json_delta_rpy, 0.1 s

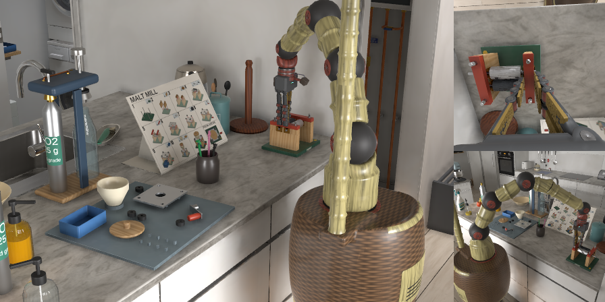R 544 -449 130, 0 0 -100, -3 100 0, 21. Base. Camera -794 1714 990, 56 -75 -36, -80 -60 0

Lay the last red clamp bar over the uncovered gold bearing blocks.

{"arm": {"grip": 0.24}}
